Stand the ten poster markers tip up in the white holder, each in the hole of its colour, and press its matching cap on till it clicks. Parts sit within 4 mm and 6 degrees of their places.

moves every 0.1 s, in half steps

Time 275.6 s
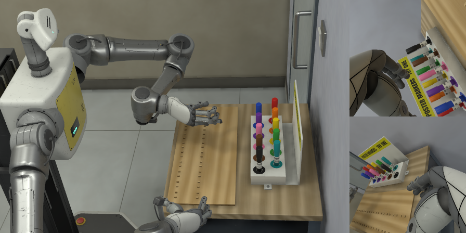C539 R480774495482532593594534506104t509490633i525612635m506613635r489613631e381772442 L504775592588523542457500590069t511492636i522398638m505416633r487428627e479762674

Lt497517498m501475502r501462505
Lt499506498m501487499r501482499
Lm500492500r500491499
hold
Lt500501500
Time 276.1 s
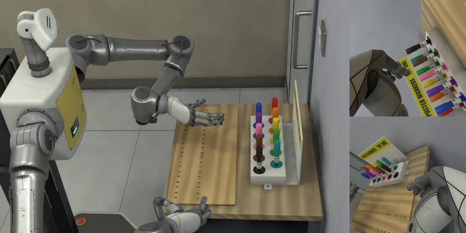C539 R480774495482532593594534506104t509490633i525612635m506613635r489613631e381772442 L504775592588523542457500590103t509510633i525393636m506387635r488387632e479762674

hold
hold
hold
hold
hold
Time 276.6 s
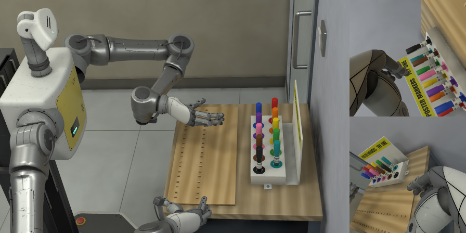C539 R480774495482532593594534506104t509490633i525612635m506613635r489613631e381772442 L504775592588523542457500590104t509510633i525393636m506387635r488387631e479762674

hold
hold
hold
hold
hold
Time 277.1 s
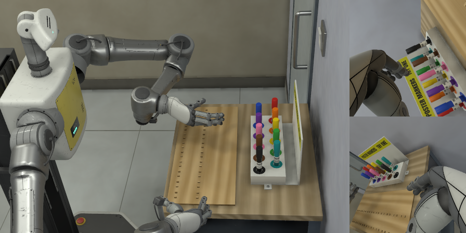C539 R480774495482532593594534506104t509490633i525612635m506613635r489613631e381772442 L504775592588523542457500590104t509510633i525393636m506387635r488387631e479762674

done
